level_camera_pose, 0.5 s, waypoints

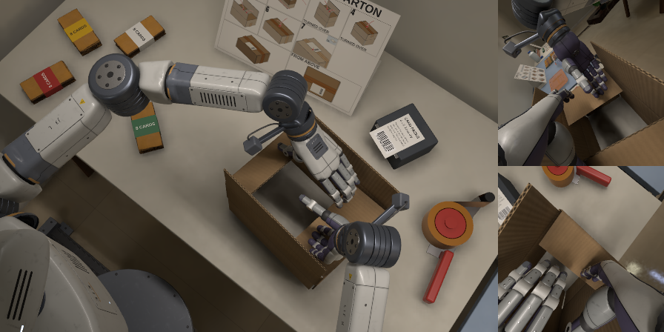R 131 1063 264, -61 51 61, 36 86 -36, 96, tips 15 -13 123, 21 102 125, 4 105 126, -12 107 122, -28 105 102. L 129 1064 350, 0 100 0, -70 0 71, 96, tips 15 37 106, 21 -130 107, 4 -131 108, -13 -131 104, -31 -124 85. Base. Camera 1317, 0 94 33, 100 0 0
R533766316439551561536586464096t500500500i500500500m500500500r500500500l500500500 L532766338500600500430500571096t500500500i500500500m500500500r500500500l500500500 B500500500

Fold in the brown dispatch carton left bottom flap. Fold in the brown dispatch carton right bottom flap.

R533766316439550561536586465096t500501500i500504499m500506499 L536781334500600500430500571096t499500500m500499500l500499499
